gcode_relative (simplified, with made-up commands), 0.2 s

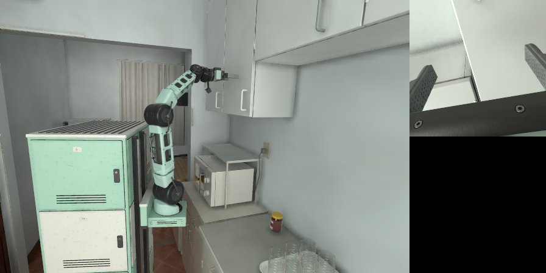R 565 111 997, 96 29 -3, -29 96 0, 110. Camera 317 -1113 860, 8 98 -17, 100 -8 2

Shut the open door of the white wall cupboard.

M2
